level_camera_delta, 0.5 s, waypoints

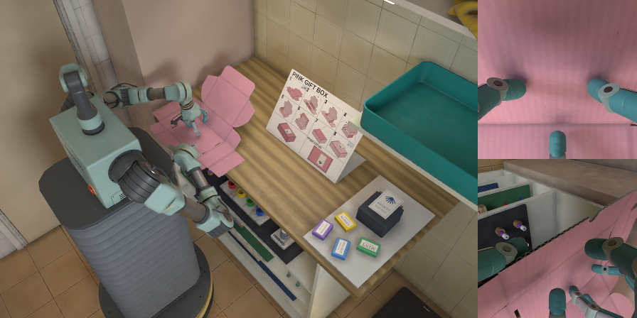R -309 1362 1218, -23 69 69, 3 -71 71, 60, tips 0 -40 147, 33 19 146, -33 19 146. L -255 1369 1390, 16 98 13, -93 10 36, 65, tips 0 40 147, 35 -21 147, -35 -20 147. Base. Camera 2191, -4 76 65, 100 5 0

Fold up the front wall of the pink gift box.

R531440530506470487499t500502500i500500500m500500500 L501510500501500499497t500497500i499503501m499500500 B500500500
